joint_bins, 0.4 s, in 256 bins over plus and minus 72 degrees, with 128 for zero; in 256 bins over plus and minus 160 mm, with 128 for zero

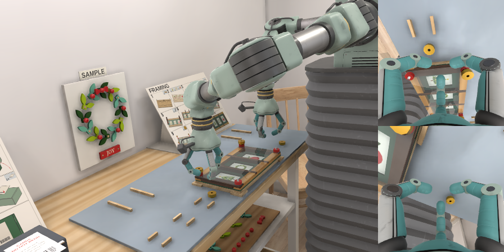R joints 89 1 -121 106 -120 72 -3, 364 44 62, 0 0 -100, 2 -100 0, 36, tips 0 -26 133, 23 13 132, -23 13 133. L joints 61 77 -85 108 -128 82 33, 374 448 65, 0 0 -100, 92 38 0, 36, tips 0 26 133, 23 -14 133, -22 -13 133. Torso joints 434. Base. Camera -157 1192 492, 59 -76 -28, -80 -59 -9

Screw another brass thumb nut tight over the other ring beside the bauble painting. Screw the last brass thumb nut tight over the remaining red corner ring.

134 129 118 138 127 116 84 64 128 128 128 128 128 128 128 128 128 122 132 132 130 128 125 184 64 128 128 128 128 128 128 128 128 128 128 128 128 128
